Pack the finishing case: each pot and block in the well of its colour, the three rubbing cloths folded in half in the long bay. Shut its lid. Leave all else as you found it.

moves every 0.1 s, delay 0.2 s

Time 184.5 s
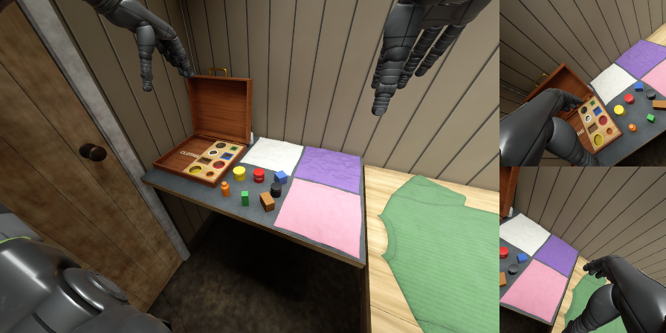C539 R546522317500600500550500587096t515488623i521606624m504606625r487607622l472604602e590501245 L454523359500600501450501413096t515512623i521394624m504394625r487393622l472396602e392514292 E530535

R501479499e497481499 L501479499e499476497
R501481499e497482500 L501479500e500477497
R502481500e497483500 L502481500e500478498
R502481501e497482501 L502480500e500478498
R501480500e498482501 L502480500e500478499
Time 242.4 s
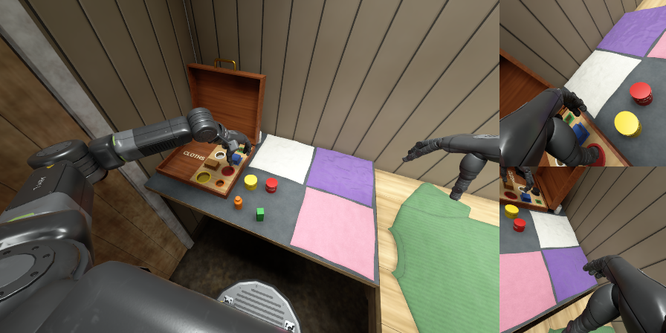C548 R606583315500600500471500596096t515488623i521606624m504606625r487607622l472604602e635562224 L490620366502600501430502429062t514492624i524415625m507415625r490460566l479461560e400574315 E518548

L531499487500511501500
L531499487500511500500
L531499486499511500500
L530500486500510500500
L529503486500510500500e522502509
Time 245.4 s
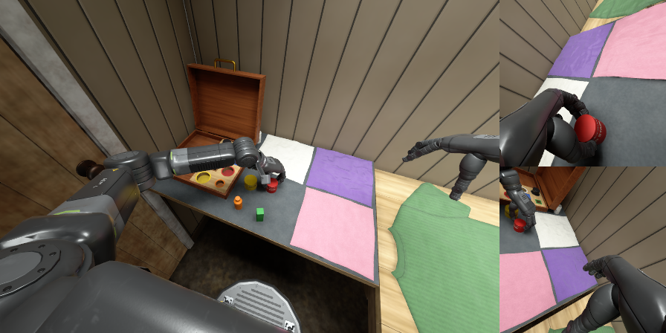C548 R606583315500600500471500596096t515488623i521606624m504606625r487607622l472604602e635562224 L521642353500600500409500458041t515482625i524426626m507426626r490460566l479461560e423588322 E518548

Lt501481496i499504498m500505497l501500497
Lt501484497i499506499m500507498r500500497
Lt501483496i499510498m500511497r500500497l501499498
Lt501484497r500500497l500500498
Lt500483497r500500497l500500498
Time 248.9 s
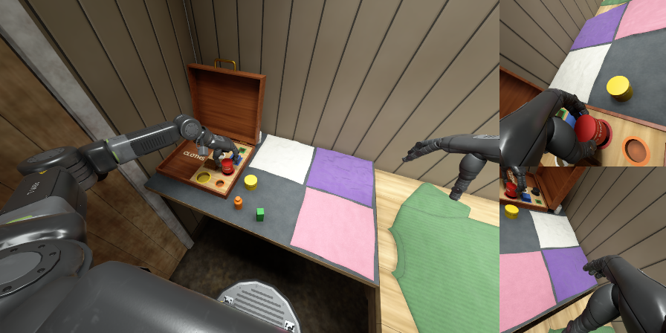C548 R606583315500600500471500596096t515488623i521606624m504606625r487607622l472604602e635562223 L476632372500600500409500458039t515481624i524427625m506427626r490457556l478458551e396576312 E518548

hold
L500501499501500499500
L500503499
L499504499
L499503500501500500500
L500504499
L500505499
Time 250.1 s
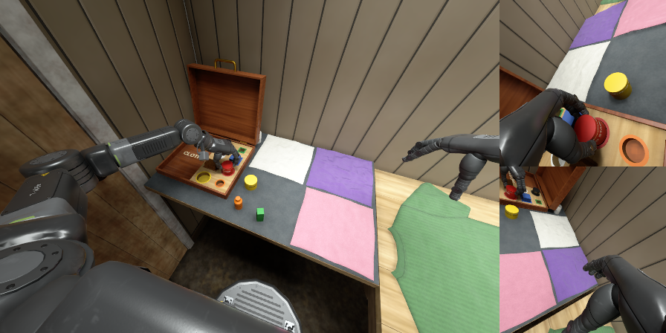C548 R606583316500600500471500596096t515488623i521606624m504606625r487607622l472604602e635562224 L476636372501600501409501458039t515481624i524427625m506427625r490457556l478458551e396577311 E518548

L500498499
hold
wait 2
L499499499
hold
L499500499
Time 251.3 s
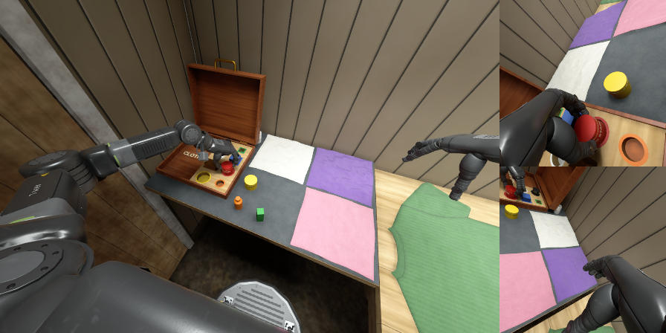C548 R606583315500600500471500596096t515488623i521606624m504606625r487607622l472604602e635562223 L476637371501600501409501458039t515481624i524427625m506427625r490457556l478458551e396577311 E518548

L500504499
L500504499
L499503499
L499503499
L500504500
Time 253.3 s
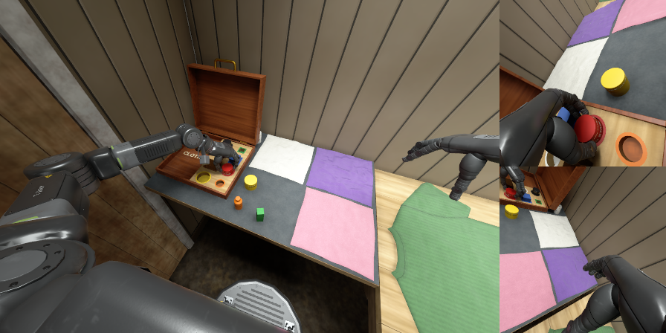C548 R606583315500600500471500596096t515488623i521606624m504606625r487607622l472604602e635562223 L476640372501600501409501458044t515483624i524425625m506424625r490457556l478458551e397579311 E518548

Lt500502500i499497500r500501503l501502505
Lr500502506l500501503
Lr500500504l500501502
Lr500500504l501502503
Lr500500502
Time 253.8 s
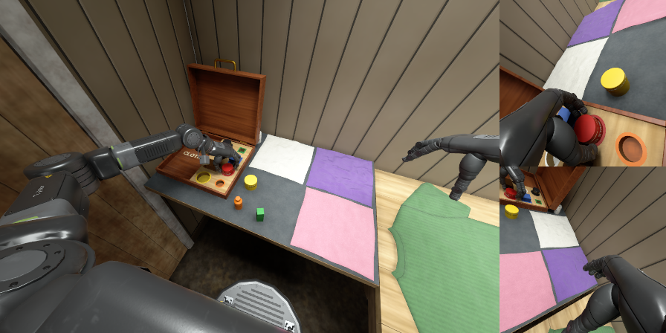C548 R606583315500600500471500596096t515488623i521606624m504606625r487607622l472604602e635562223 L476640371501600501409501458052t515487624i524420625m506420626r490459561l478460555e397579311 E518548

Lr500500502
Ll500500501
Lr500501501
Lr500501501l500499501
L500500499
Ll500499501
Ll500500501
hold
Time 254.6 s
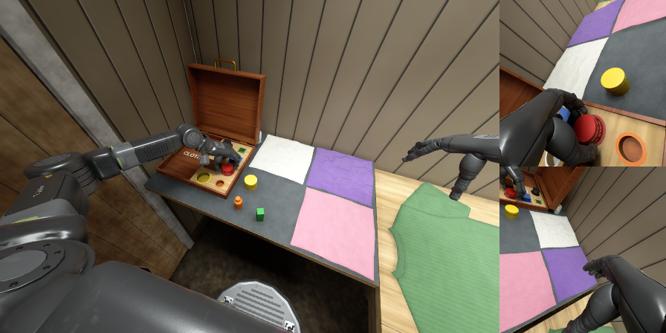C548 R606583315500600500471500596096t515488623i521606624m504606625r487607622l472604602e635562223 L476640372501600501409501458052t515487624i523420625m506420626r490460566l479461559e397579311 E518548

hold
L500494499
L500487499
L500478500
L500472499
L501469499
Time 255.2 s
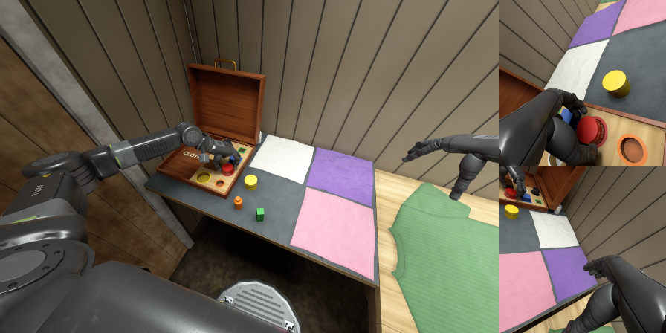C548 R606583315500600500471500596096t515488623i521606624m504606625r487607622l472604602e635562223 L476637371501600501409501458052t515487624i523420625m506420626r490460566l479461560e396578311 E518548

L503469497500498500500t500502500i500497500m500497500
L510473493500495500500t500508500i500492500m500492500
L518478489499492500500
L524487486499489500500i500495500
L527495484500487500500
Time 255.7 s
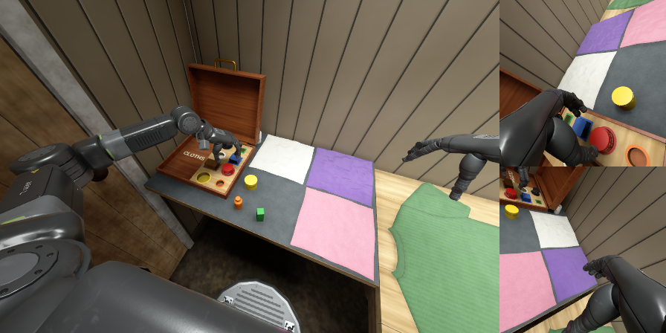C548 R606583315500600500471500596096t515488623i521606624m504606625r487607622l472604602e635562224 L479622370501600501411501454062t514491624i523415625m506415626r490460566l479461560e395573312 E518548

L528498484500487500500
L527499484499487500500
L526503484499487500500e517507510
L525508485500487500500e519509510
L519516489500490500500
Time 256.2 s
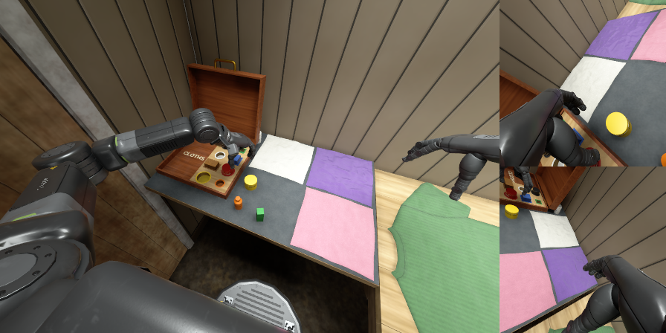C548 R606583315500600500471500596096t515488623i521606624m504606625r487607622l472604602e635562224 L493620362500600500425500434067t514495624i524412625m506412626r490460566l479461560e401575316 E518548

L512524492499494500500
L505529496
L501531498500499499500
L499530499
L499526499
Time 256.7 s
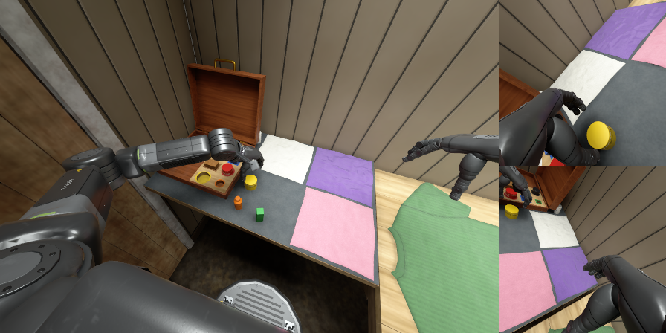C548 R606583315500600500471500596096t515488623i521606624m504606625r487607622l472604602e635562224 L500632358500600500434499425068t515495624i524412625m506412626r490460566l479461560e408582318 E518548

L499518499
L499511499
hold
hold
hold
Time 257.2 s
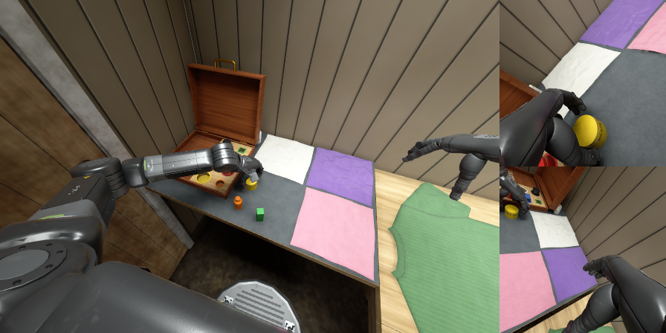C548 R606583315500600500471500596096t515488623i521606624m504606625r487607622l472604602e635562224 L501643357500600500434500425068t515495624i524412625m506412626r490460566l479461560e409587316 E518548

L499499500
Lt500496500i500502500m500503500
Lt500491500i500508500m500508500
Lt500488500i500512500m500512500
Lt500489500i500512500m500512500
Lt500502500i500512500m500512500
Lt501498500i500499500m500501499
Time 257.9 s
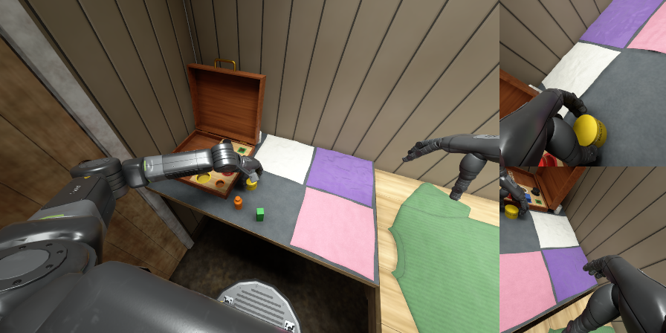C548 R606583315500600500471500596096t515488623i521606624m504606625r487607622l472604602e635562224 L500643357500600500434500425052t515487624i524419626m506420626r490460566l479461560e409587316 E518548

Lt501489498i500500499m500502498r500499498l500499498
Lt502479497i499501499m500502498r500500497l501500497
Lt501483497i499506498m500506498l501500497
Lt500484498i499511499m499511498r500500497l501499497
Lr500500497l501500498
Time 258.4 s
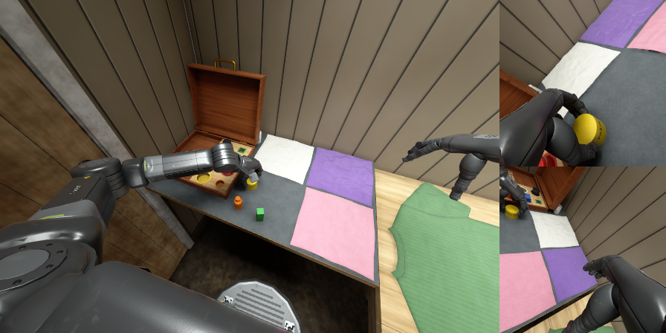C548 R606583315500600500471500596096t515488623i521606624m504606625r487607622l472604602e635562224 L500643357500600500434500425046t515484624i524423625m507422625r490459564l479461558e409587316 E518548

Lr500500497l500500498
Lt501482497m500509498r500500497l500500498
L500498499
L500493499i499508499r500499497l500499498
L499487500
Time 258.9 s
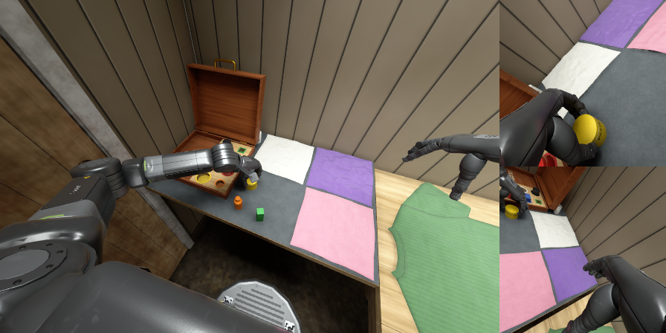C548 R606583315500600500471500596096t515488623i521606624m504606625r487607622l472604602e635562224 L500643357500600500434500425045t515485624i524425626m506424625r491460560l479460555e409587316 E518548

L499478500
L499470499i499508498r499499499l500499499
L498465500e497483506
L494466500
L486471501500499500500t500482497r500498499
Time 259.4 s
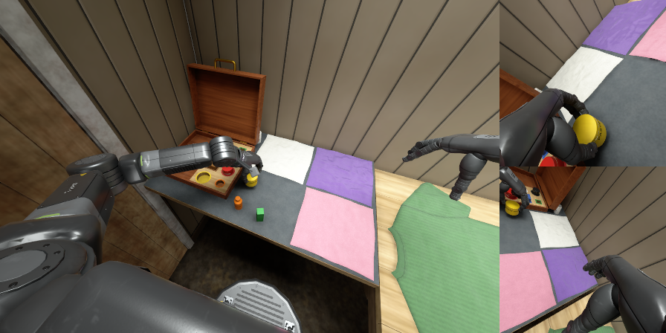C548 R606583315500600500471500596096t515488623i521606624m504606625r487607622l472604602e635562223 L501634357501600500434500425045t515484624i524425626m506424625r490459557l479459552e408584317 E518548

L477478502
L471487503500498500500
L467494503500498500500
L465499503500498501500
L465499504500498500500
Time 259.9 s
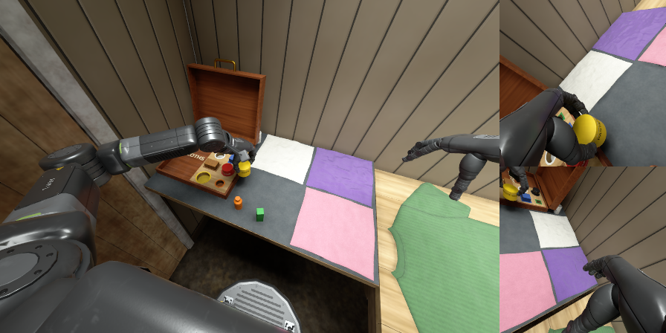C548 R606583315500600500471500596096t515488623i521606624m504606625r487607622l472604602e635562224 L492621358500600500435500424044t514484624i524425625m506424625r490457556l478458551e401577315 E518548

L466499504500498500500
L465499504500498500500
L466499503500498500500
L466499504500498500500
L466499504500498501500
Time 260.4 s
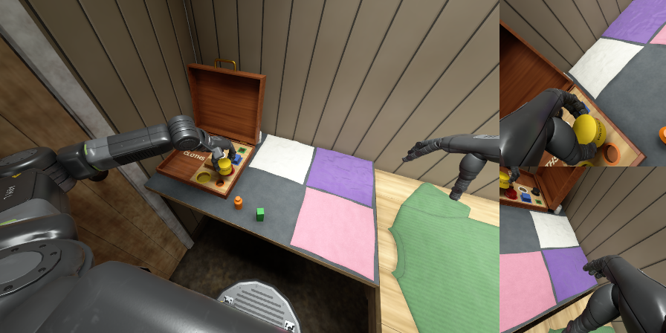C548 R606583315500600500471500596096t515488623i521606624m504606625r487607622l472604602e635562224 L474621361500600500438500422044t514484624i524425625m506424625r490457556l478458551e388571306 E518548

L466500504500497501500
L468506503
L472513503500498500500
L483520502
L493524500
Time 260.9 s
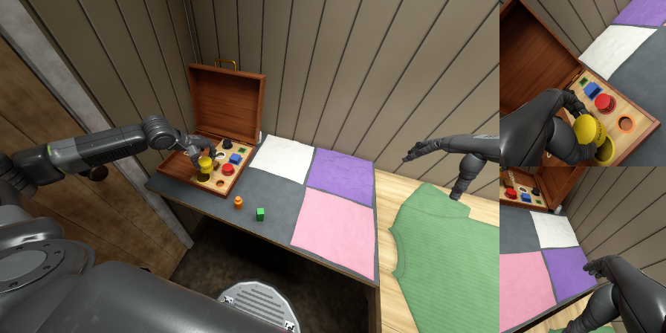C548 R606583315500600500471500596096t515488623i521606624m504606625r487607622l472604602e635562224 L456622363499600500441500419044t514484624i524425625m506424625r490457556l478458551e380565296 E518548

L499520500
L501512500
hold
L500500499
hold
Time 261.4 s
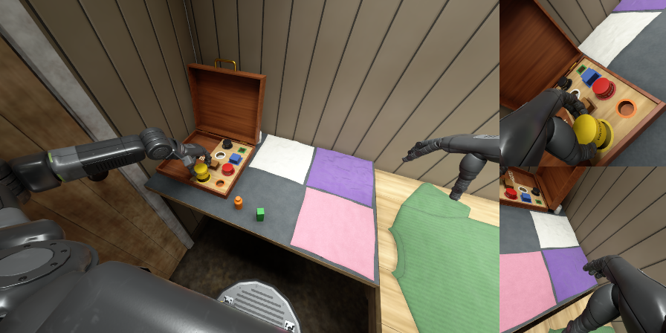C548 R606583315500600500471500596096t515488623i521606624m504606625r487607622l472604602e635562224 L451633364499600500442500418044t514484624i524425625m506424625r490457556l478458551e379566295 E518548

hold
hold
L500501499
L500503499
L500505499
L500505499t502482497
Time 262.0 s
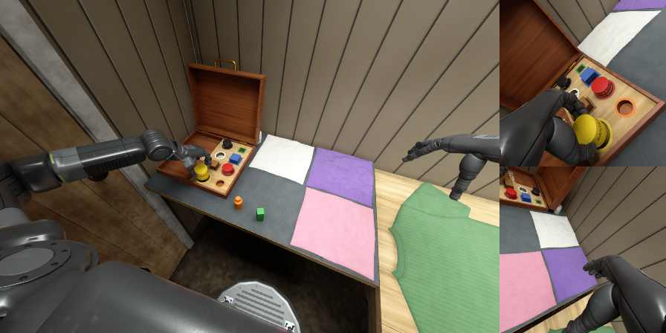C548 R606583315500600500471500596096t515488623i521606624m504606625r487607622l472604602e635562224 L451633363499600500442500418044t514484624i524425625m506424625r490457556l478458551e379567295 E518548

L500505499
L501504499
L501504499
L500504500
L500504500
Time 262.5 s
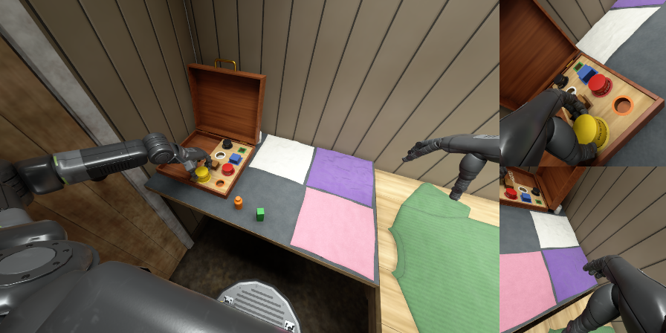C548 R606583315500600500471500596096t515488623i521606624m504606625r487607622l472604602e635562224 L452636363499600500442500418045t515484624i524425625m506424625r490457556l478458551e379568295 E518548

L500504500
L500504499e501498502
L500504499
L500504500
L500505500
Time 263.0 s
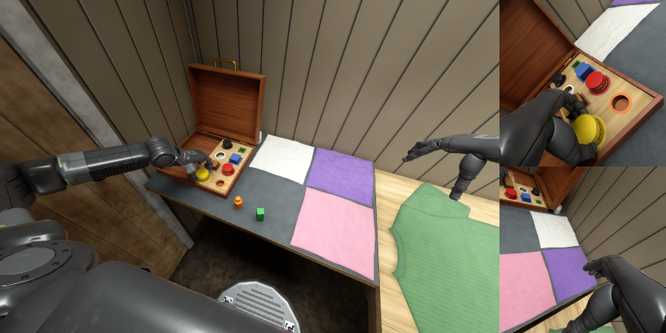C548 R606583316500600500471500596096t515488623i521606624m504606625r487607622l472604602e635562224 L452639363499600500442500418045t515484624i524425625m506424625r490457556l478458551e380568295 E518548

L500504500
L500504499
L500499499
hold
hold
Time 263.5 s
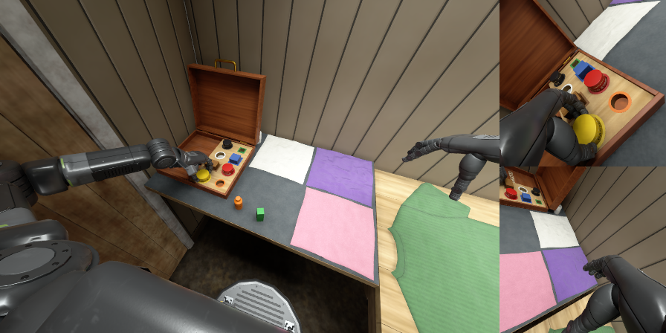C548 R606583316500600500471500596096t515488623i521606624m504606625r487607622l472604602e635562224 L452641363499600501442500418044t515484624i524425625m506424625r490457556l478458551e380569296 E518548

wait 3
Lt500488498i499505499m500506498
Lt500497500i500501500m500501500
Lt500501500i500499500m500499500
Lt500501500i500499500m500499500
Lt500502500i500498500m500498500
Lt500502500i500497500m500497500
Lt500505500i500494500m500494500r500501502l500501502
Lt500503500r500503503l500501504
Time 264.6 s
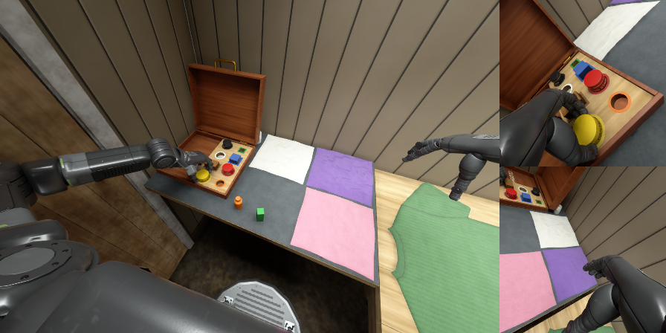C548 R606583316500600500471500596096t515488623i521606624m504606625r487607622l472604602e635562224 L451641363499600500442500418050t514487624i524423625m506422626r490457556l478458551e380568296 E518548

Lm500497500r500501505l500501503
Lt501500500r500501503l501502503
Li500499500l501502503
Lt500499500m501498500r500500502l501501503
Lr500500502
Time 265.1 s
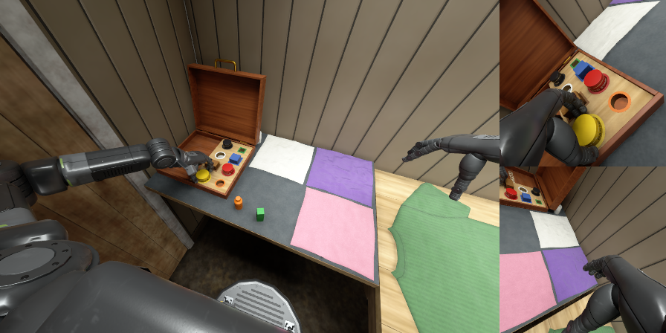C548 R606583316500600500471500596096t515488623i521606624m504606625r487607622l472604602e635562224 L451641363499600500442500418058t515490624i524418625m506418625r490459561l478460555e380568296 E518548

Lr500500502l500500502
Lr500500502
Lm500498500r500500502
Lr500500502
L500500501
Lr500501501
L501500501m499498500
Lm499497500
hold
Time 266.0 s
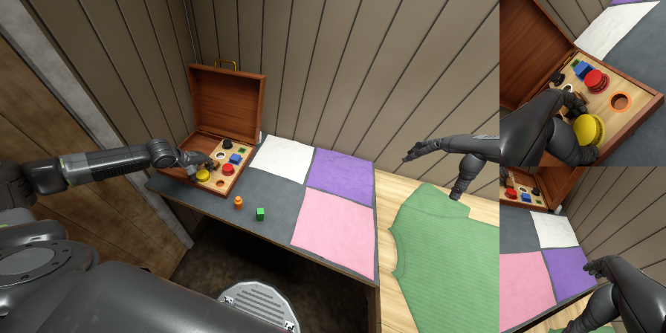C548 R606583316500600500471500596096t515488623i521606624m504606625r487607622l472604602e635562224 L452641363499600501442500418057t515490624i524417625m507418625r490460566l479461559e380569296 E518548

hold
L500496500
L500491500m499496500
L500482501
L500473500m500501500
L501468498m501502500
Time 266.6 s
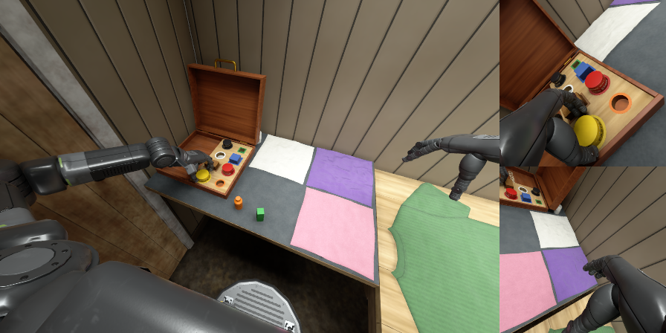C548 R606583316500600500471500596096t515488623i521606624m504606625r487607622l472604602e635562224 L452639363500600500442500418059t515490624i524417625m506415625r490460566l479461559e380568296 E518548

L503466497500501500500t500499500i500501500m501501500
L509471493500504500500t500495500i500505500m500505500
L516477488500508500500m500505500
L522486484499511500500t500496500i500505500m500505500
L526494482499512500500t500496500i500504500m500505500
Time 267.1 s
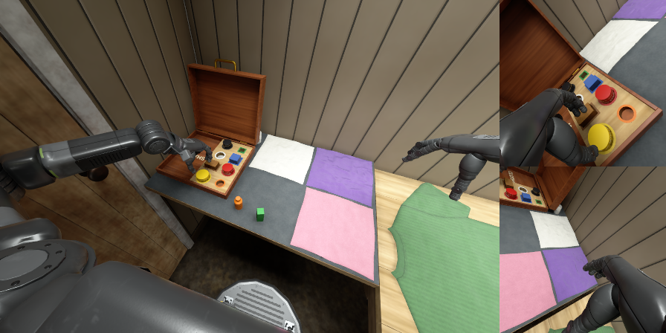C548 R606583316500600500471500596096t515488623i521606624m504606625r487607622l472604602e635562224 L453624362499600501440500420055t515488624i524418625m506417625r490460566l479461559e378564294 E518548

L527498480500512500500t500499500i500501500m500501500
L527499480500512500500t500493500i500503500m500503500r500499499l500499499
L527500480500513499500t500498500i500501500r500500501l500499501
L528500480500513499500t500496500i500503500m500503500r499500500l501500500
L527499479500513500500t500501500i500499500m500501500r500500501l501500501
